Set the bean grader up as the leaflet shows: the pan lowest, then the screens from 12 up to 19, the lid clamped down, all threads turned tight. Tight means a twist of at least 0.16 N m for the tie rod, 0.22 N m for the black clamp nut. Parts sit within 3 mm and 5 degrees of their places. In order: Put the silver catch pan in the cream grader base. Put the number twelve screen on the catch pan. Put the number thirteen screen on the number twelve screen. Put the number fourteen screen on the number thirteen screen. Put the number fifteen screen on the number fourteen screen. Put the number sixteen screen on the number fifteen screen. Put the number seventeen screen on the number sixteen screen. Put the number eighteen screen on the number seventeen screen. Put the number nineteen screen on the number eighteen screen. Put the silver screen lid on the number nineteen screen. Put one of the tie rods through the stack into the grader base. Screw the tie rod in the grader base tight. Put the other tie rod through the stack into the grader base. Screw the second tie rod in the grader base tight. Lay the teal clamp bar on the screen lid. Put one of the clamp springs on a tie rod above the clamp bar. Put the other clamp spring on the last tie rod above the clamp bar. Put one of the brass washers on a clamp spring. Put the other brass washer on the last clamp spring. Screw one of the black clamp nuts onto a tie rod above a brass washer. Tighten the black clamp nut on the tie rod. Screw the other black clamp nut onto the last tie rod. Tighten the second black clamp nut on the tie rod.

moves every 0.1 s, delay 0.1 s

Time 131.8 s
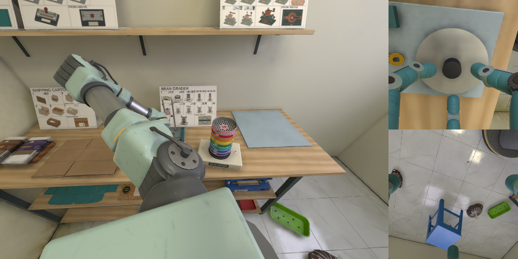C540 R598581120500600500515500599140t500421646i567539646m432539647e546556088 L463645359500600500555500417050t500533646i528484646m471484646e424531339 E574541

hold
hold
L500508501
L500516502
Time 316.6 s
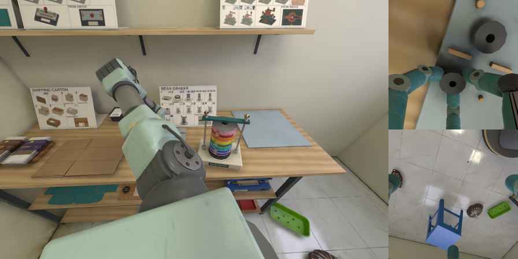C540 R598580120500600500515500599140t500421646i567539646m432539647e546555087 L453652390500600500566500575027t500521646i519489646m482490646e439535353 E574541

L504472498500496500500t500489495i485509492m515508492
L510466497500492500500
L517461496500489500500e499473490
L523457495500486500500
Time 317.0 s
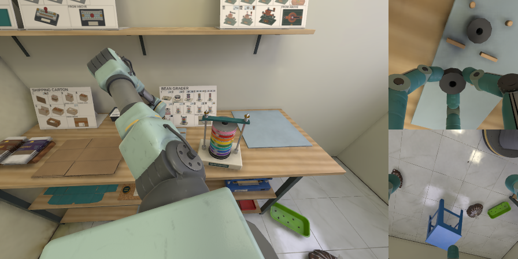C540 R598580120500600500515500599140t500421646i567539646m432539647e546555087 L455642390500600500561500579027t500521646i519489646m482490646e438529351 E574541

L525454494500483500500
L527453493499480499500
L529451493499478499500
L531450493500476499500
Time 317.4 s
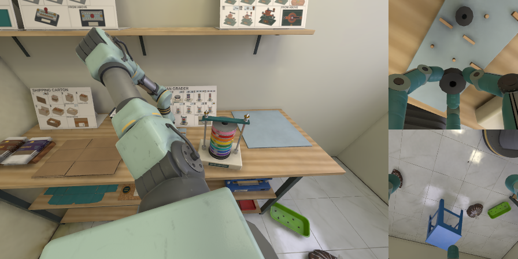C540 R598581120500600500515500599140t500421646i567539646m432539647e545556087 L465626388500600500542500591027t500521646i519489646m482490646e439518347 E574541

L532450493500475500500
L534450492500473500500
L535449492499471500500
L535449492500470499500
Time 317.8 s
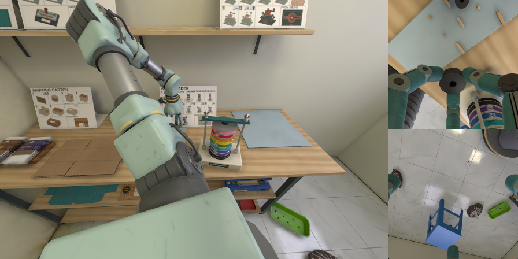C540 R598581120500600500515500599140t500421646i567539646m432539647e545555087 L479606385499600500506500600027t500521646i519489646m482490646e446502341 E574541

L536448492500469499500e517472486
L538449491500468499500
L541449491499467499500e519478489
L545449490499466499500e513487494
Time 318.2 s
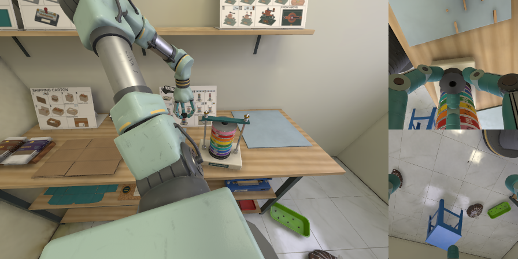C540 R598581120500600500515500599140t500421646i567539646m432539647e545556088 L493587382500600500467499594027t500521646i519489646m482490646e453492336 E574541

L548450490500465499500e506498502
L551453489500464500500e506506510
L554457489500464500500e512510518
L555464488499467499500e523507519
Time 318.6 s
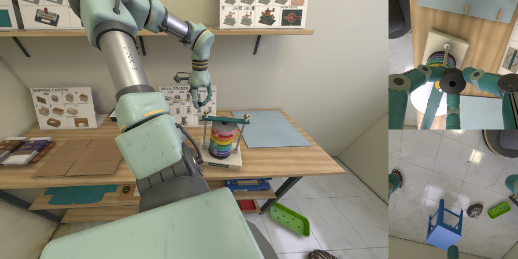C540 R598581120500600500515500599140t500421646i567539646m432539647e545555088 L511570378499600501429499571027t500521646i519489646m482490646e456492339 E574541

L556469488500469499500e534497513
L557476488500471499500e541495512
L558481487500473499500e544496512
L559487487499474499500e548496510
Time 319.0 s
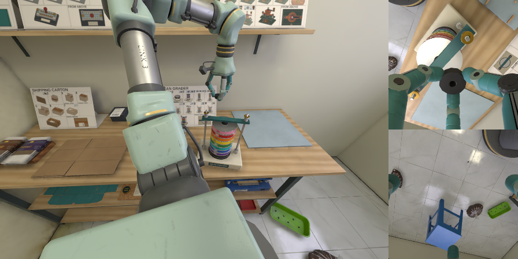C540 R598581120500600500515500599140t500421646i567539646m432539647e545555087 L532560373499600500408499540027t500521646i519489646m482490646e470491343 E574541

L559492487500476499500e550498509
L556499488500478499500e549502509
L550506489500481499500e545504508
L538513492500485499500e536506506
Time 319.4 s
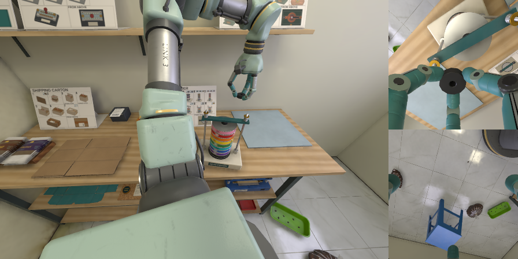C540 R598581120500600500515500599140t500421646i567539646m432539647e545556088 L551559369499600500401499515027t500521646i519489646m482490646e483490345 E574541

L526518494500489499500i484508492m514508493e526506505
L512518497
L503514499
L499508500
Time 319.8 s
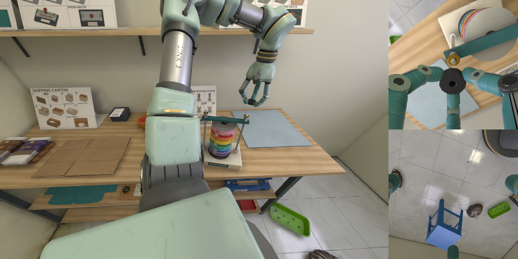C540 R597581120500600500515500599140t500421646i567539646m432539647e544556087 L560566367499600500400499502027t500521646i519489646m482490646e494493347 E574541

L498503501500500499500
hold
L499499500
hold
hold
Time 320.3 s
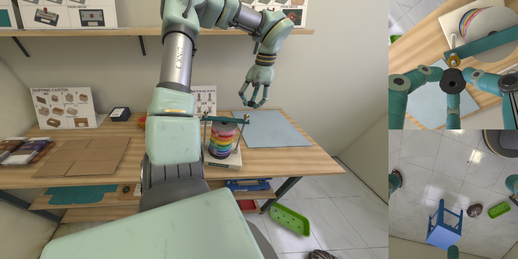C540 R597581120500600500515500599140t500421646i567539646m432539647e545556087 L560567367500600500400500502027t500521646i519489646m482490646e494493348 E574541

L498504501
L498509501
L498514501m515507493
L498515501
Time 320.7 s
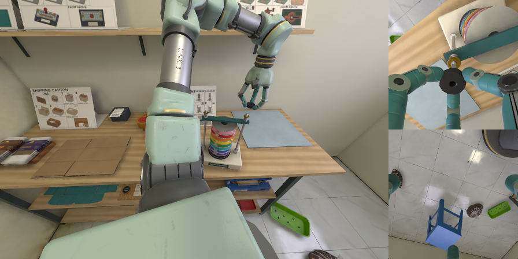C540 R598581120500600500515500599140t500421646i567539646m432539647e545556087 L560570367500600500400500502027t500521646i519489646m482490646e494494349 E574541

L498516501
L498516501
L498514500
L499510500
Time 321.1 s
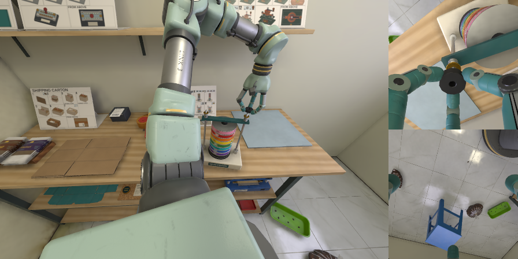C540 R597581120500600500515500599140t500421646i567539646m432539647e545556087 L560576367500600500400500502027t500521646i519489646m482489646e494497351 E574541

L499506499
L499502500
hold
hold
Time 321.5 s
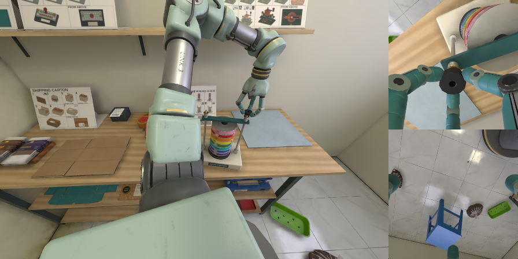C540 R597581120500600500515500599140t500421646i567539646m432539647e545556087 L560578367500600500400500502027t500521646i519489646m482489646e494497351 E574541

hold
L499500500
L499501500
L499502500500504500500
L499502500500511500500
L499501500500530500500
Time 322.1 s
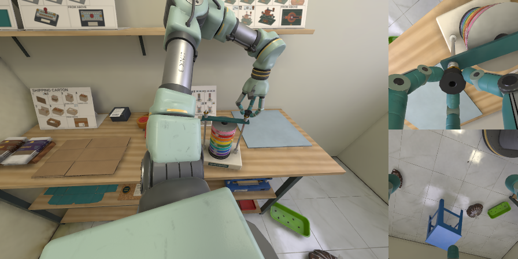C540 R598581120500600500515500599140t500421646i567539646m432539647e545556087 L560578367500600500400500507027t500521646i519489646m482490646e495498352 E574541

L499500500500548500500
L499499500500561500500
L500499500500565500500
L500499500500566500500
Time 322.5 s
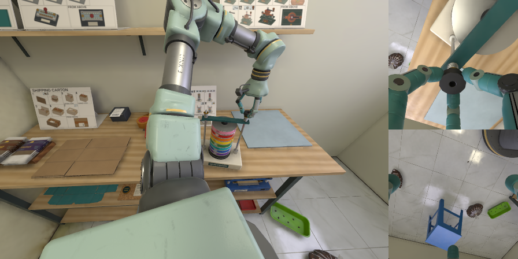C540 R598581120500600500515500599140t500421646i567539646m432539647e545556087 L560579367500600500420500560027t500521646i519489646m482490646e494499353 E574541

L500499499500566500500e499509506
L500499499500566500500
L499499499500566500500
L499499499500566500500
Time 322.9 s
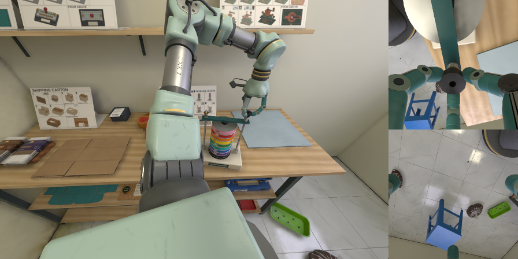C540 R598580120500600500515500599140t500421646i567539646m432539647e545555087 L561579367500600500501500600027t500521646i519489646m482490646e493502355 E574541

L499499499500566500500
L499499499500566500500
L499499499500566500500t501489495i485509492m516506493
L499499499500566500500
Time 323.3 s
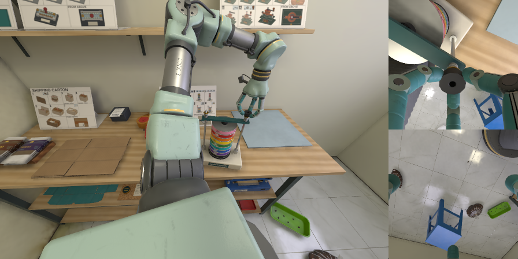C540 R598580120500600500515500599140t500421646i567539646m432539647e545555087 L561579367500600500574500567027t500521646i519489646m482490646e493504356 E574541

L499499499500566500500
L499499499500566500500e499506504
L498499499500566500500
L498499500500566500500
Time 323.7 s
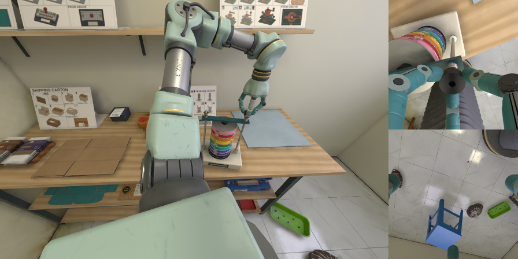C540 R598581120500600500515500599140t500421646i567539646m432539647e545556087 L561579367500600500600500501027t500521645i519489646m482489646e492505357 E574541

L498499500500566500500
L498499500500566500500
L498499500500566500500
L499499500499566500500
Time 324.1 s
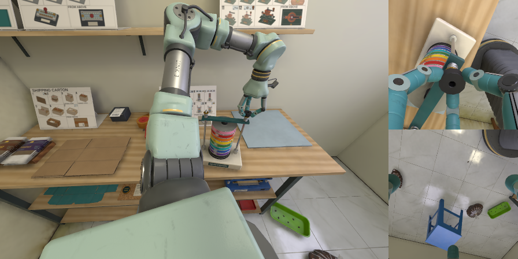C540 R598581120500600500515500599140t500421646i567539646m432539647e545556087 L560579367500600500561500420027t500521645i519489646m482489646e491506358 E574541

L499499500499566500500e501505503
L499499500500566500500
L499499501500566500500
L499499500500566500500
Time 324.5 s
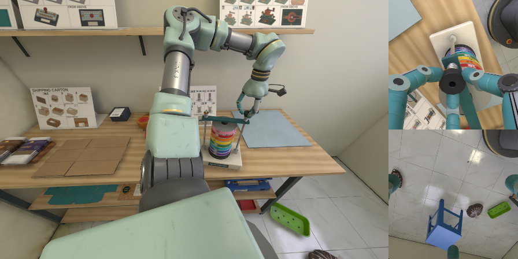C540 R598581120500600500515500599140t500421646i567539646m432539647e545556087 L560579367500600500492500400027t500521645i519488646m482489646e491507358 E574541

L499499500500562500500
L499499500500543500500
L499499500500521500500
L499499500500506500500
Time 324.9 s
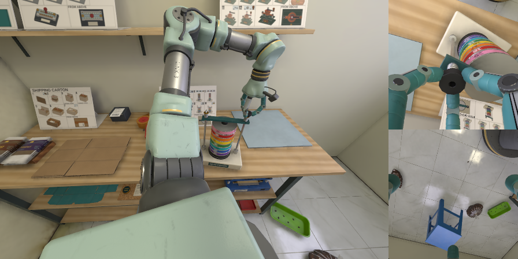C540 R598581120500600500515500599140t500421646i567539646m432539647e545556087 L560579367500600500432500427027t500521645i519489646m482489646e491507358 E574541

hold
hold
L500499500500492500500t501492497i488508495m512505495
L500499500500482500500t500497499i496503498m504502498
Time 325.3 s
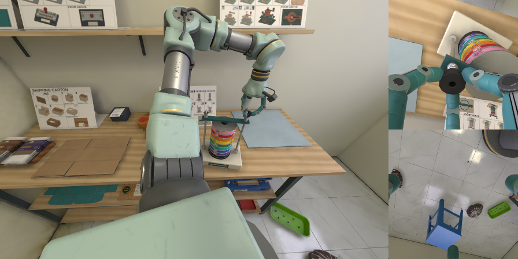C540 R598581120500600500515500599140t500421646i567539646m432539647e545556087 L560579367500600500432500427027t500521646i519489646m482489646e491507358 E574541

L500499500500463500500t500501500i500499500m499500500e502502501
L500499499500446499500t500502500i501498500m498499500
L500499499500435499500t500502500i502498500m498499500
L499499500500432500500
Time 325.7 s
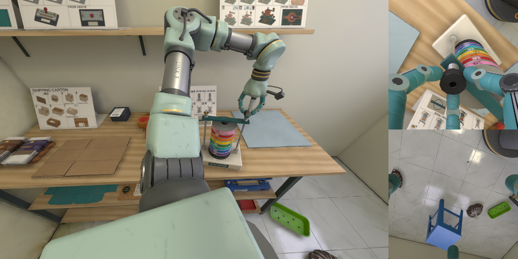C540 R598581120500600500515500599140t500421646i567539646m432539647e545555087 L561579367500600500484500401032t500524646i521488646m480487647e491507358 E574541

L498499500500432500500i501499500
L498499500500432500500
L499498499500432499500
L499499500500431500500m499499500e502500500
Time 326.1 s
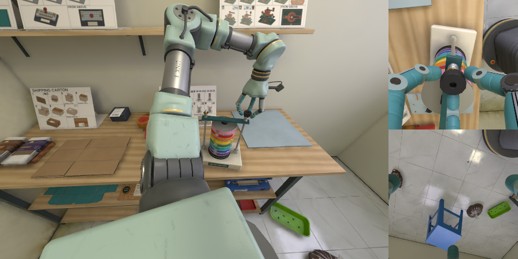C540 R597581120500600500515500599140t500421646i567539646m432539647e545556087 L560579367500600500555500417033t500524646i522487646m479487646e492506358 E574541

L499499500500431500500t500501500i501500500m498499500
L499499500500431500500
L499499500500431500500t500502500
L498498500500432500500
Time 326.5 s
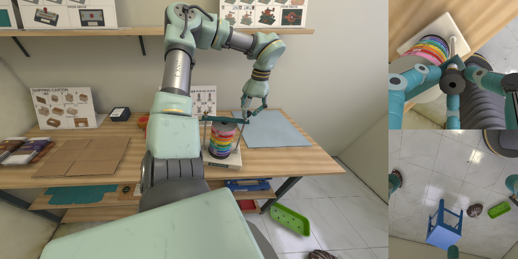C540 R597581120500600500515500599140t500421646i567539646m432539647e545556087 L560579367500600500599500488036t500525646i522487646m477486647e492506357 E574541

L498498500500432500500i501500500
L499498500501432500500e502498499
L499499499500431500500
L499500499500431500500
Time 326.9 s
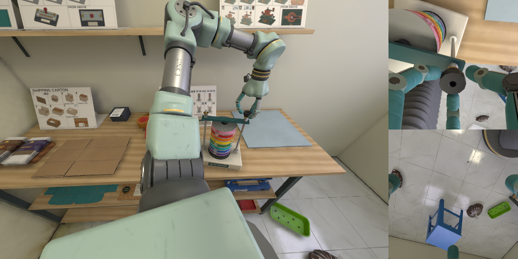C540 R597581120500600500515500599140t500421646i567539646m432539647e545556087 L560579367500600500566500575037t500526646i523487646m477486647e492504357 E574541

L498500500500431500500
L498499500500432500500
L499498500500432500500
L499498500500431500500
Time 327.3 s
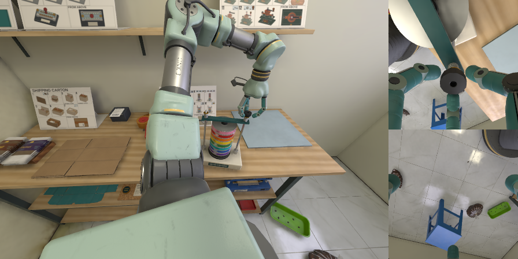C540 R597581120500600500515500599140t500421646i567539646m432539647e545556087 L560579367500600500497500600037t500526646i523487646m477486647e493503356 E574541

L499498500500431500500
L499499500500431500500e504495496
L499499500500432500500
L499499500500432500500
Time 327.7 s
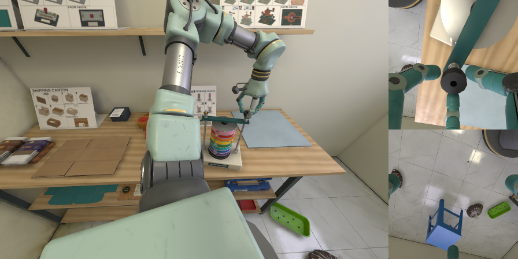C540 R597581120500600500515500599140t500421646i567539646m432539647e545556087 L560579367500600500416500554037t500526646i523487646m477486647e494500353 E574541

L498499500500432500500
L498499500500435500500e505494495
L499499500500455500500
L499499500500478500500
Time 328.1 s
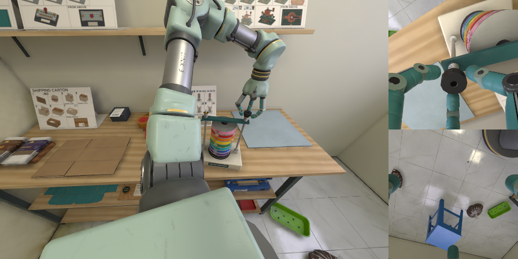C540 R597581120500600500515500599140t500421646i567539646m432539647e545556087 L560579367500600500401500485037t500526646i523487646m477486647e495498352 E574541

hold
hold
hold
L498499500500509500500t500496500i497502500m504503500
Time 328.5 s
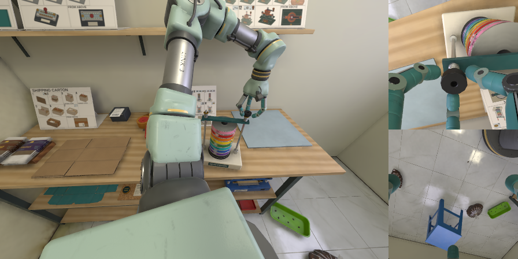C540 R597581120500600500515500599140t500421646i567539646m432539647e545556087 L560579367500600500403500474037t500526646i523487646m477486647e495497351 E574541

L498499500500520500500
L499499500500539500500i497502500m504503500
L499499500500554499500t500496501i496502501m501500500
L499499500500564500500t500501501
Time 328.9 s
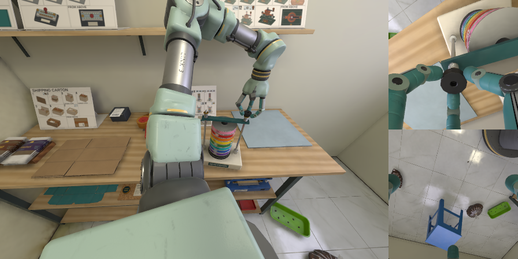C540 R597581120500600500515500599140t500421646i567539646m432539647e545556087 L560579367500600500400500506031t500523646i521488646m480489647e495498352 E574541

L499499500500568500500t500498499i498501499m504502499
L499499500500569500500t500493496i492505495m511506495
L499500500500568500500t500487494i487508492m516509492e498509507
L499499500500568500500t500487494i486510492m517509491
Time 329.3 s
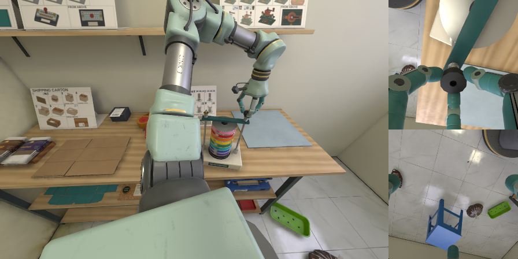C540 R598581120500600500515500599140t500421646i567539646m432539647e545556087 L560579367500600500446500584027t500522646i518489646m481490646e493501354 E574541

L498499500500568500500t500488495m516508492
L498499500500569500500
L498498500500569500500
L499499500500569500500
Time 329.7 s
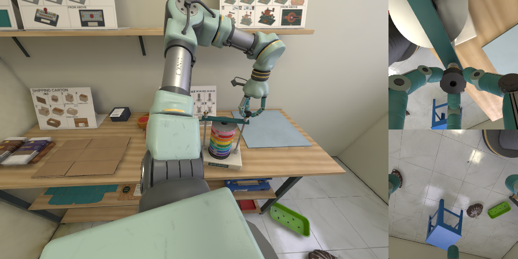C540 R597581120500600500515500599140t500421646i567539646m432539647e545556087 L560579367500600500529500596027t500522646i518489646m481490646e493503356 E574541

L499499500500568500500
L499499500500568500500e500506504
L499498500500568500500
L499499500500569500500
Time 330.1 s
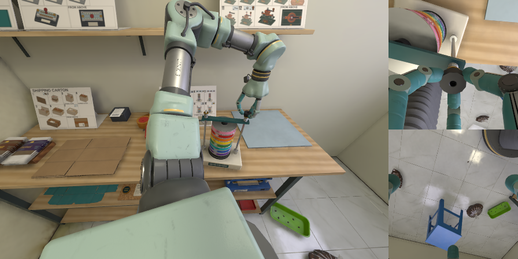C540 R598581120500600500515500599140t500421646i567539646m432539647e545556087 L560579367500600500591500541027t500521646i518489646m481490646e492505357 E574541

L499499500500569500500
L499499500500569499500i487511492m516507492
L499498500500568500500
L499498500500568500500
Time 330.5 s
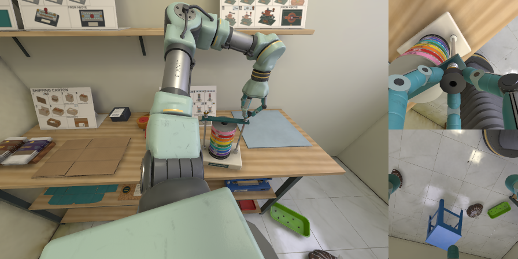C540 R598581120500600500515500599140t500421646i567539646m432539647e545556087 L560579367500600500594500467027t500521646i519489646m481490646e492506357 E574541

L500499500500569500500e501505502
L500499500500569500500
L500498500500569500500
L500498500500568500500
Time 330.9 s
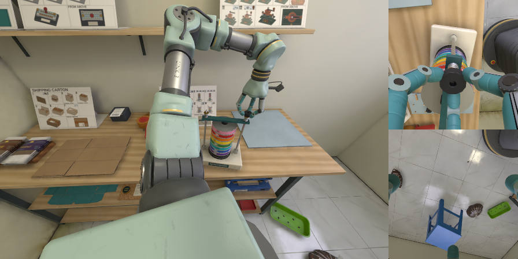C540 R598580120500600500515500599140t500421646i567539646m432539647e545555087 L560579367500600500536500407027t500521646i519489646m481490646e492507358 E574541

L500498500499568500500
L500499499499569500500
L500499499500565500500
L500498499500545500500
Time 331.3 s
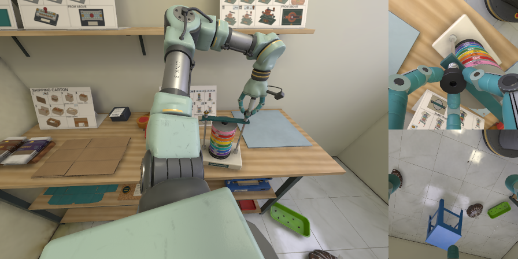C540 R598580120500600500515500599140t500421646i567539646m432539647e545555087 L560579367500600500445500417027t500521646i518489646m481490646e492507358 E574541

L500498499500522500500
hold
hold
Li487512492m516506493
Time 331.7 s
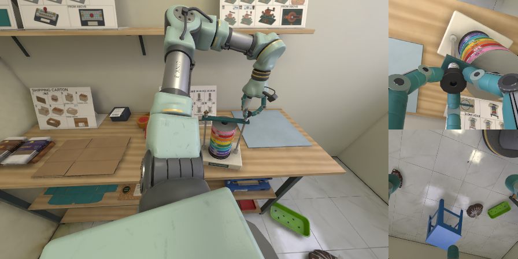C540 R598580120500600500515500599140t500421646i567539646m432539647e545555087 L560579367500600500430500429027t500522646i518489646m481490646e492507358 E574541

L499498499500498499500t500491496i490509495m512505495
L499498499500492499500t500497499i496503499m504502499e500503502
L499498498500482500500t500501500i500499500m499500500
L499499498500463500500t500502500i501498500m498499500
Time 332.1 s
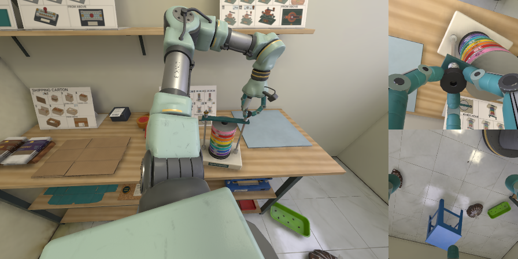C540 R598580120500600500515500599140t500421646i567539646m432539647e545555087 L560579367500600500436500423029t500523646i519489646m481490646e491508358 E574541

L499499499500445500500t500502500i502498500m498499500
L499499499500434500500
L499499500500432500500e502500500
L499499500500432500500
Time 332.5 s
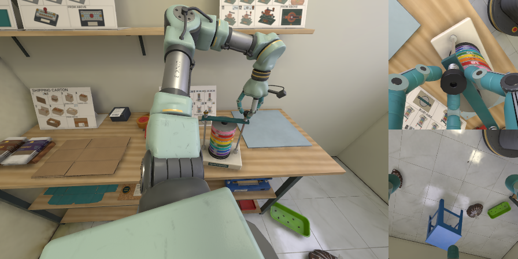C540 R598581120500600500515500599140t500421646i567539646m432539647e545556087 L560579367500600500494500400033t500525646i521487646m478488647e491507358 E574541

L498499500500431499500i500500499m500501499
L498499500500431499500m499500500
L499499499500431500500t500501500i501500500m499499500
L499499500500431500500
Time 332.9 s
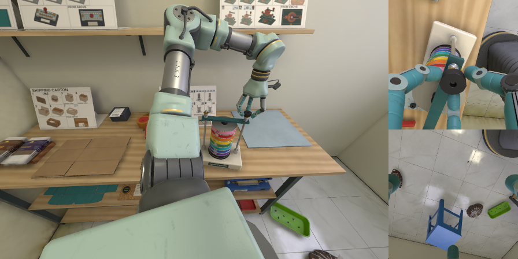C540 R597581120500600500515500599140t500421646i567539646m432539647e545556087 L560579367500600500579500439034t500525646i521487646m478488646e492506358 E574541

L499499500500431500500t500501500e503499499
L499499500500431500500t500501500i501499500m499499500
L499498500500431500500
L498498500500431500500i501499500
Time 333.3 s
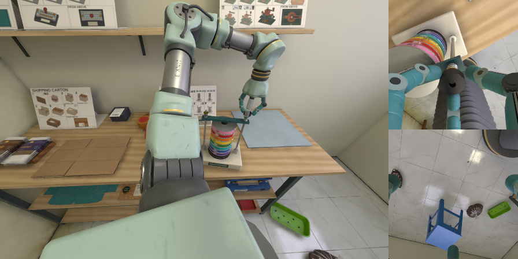C540 R597580120500600500515500599140t500421646i567539646m432539647e545555087 L560579367500600500598500521036t500526646i522487646m477487646e492505357 E574541

L498499500500432500500e502497499
L498499499500432500500
L499499500500431500500
L499499500500431500500
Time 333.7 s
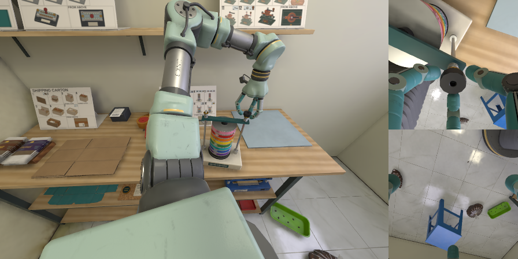C540 R597581120500600500515500599140t500421646i567539646m432539647e545556087 L560579367500600500557500582037t500526646i523486646m477487646e492505357 E574541

L499499500500431500500e503497497
L499499500500431500500
L499499500500431500500
L499499500500431500500
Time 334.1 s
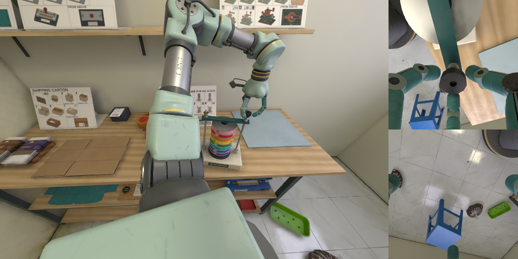C540 R597581120500600500515500599140t500421646i567539646m432539647e545556087 L560579367500600500464500593037t500526646i523486646m477487646e493502355 E574541

L499499500500432500500e504495497
L498499499500432500500
L498499500500432500500
L498499500500431500500
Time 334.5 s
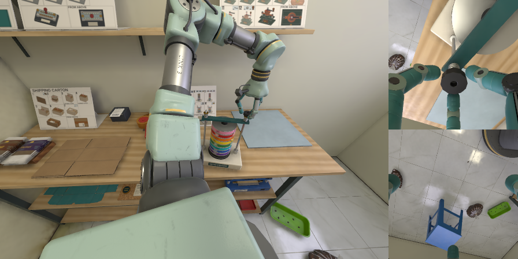C540 R597581120500600500515500599140t500421646i567539646m432539647e545556087 L560579367500600500406500534037t500526646i523486646m477487646e494500353 E574541

L499499500500435500500
L499498500500455500500
L499499500500478500500
hold
